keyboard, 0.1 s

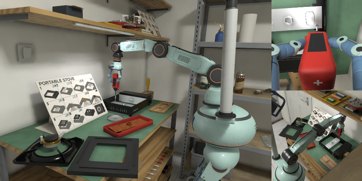R -142 241 1395, -4 100 3, -48 -4 88, 41, tips 0 -29 144, 26 15 146, -23 14 145. Base. Camera 443, 1 22 98, 100 -4 0

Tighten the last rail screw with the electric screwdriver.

> f2 x15
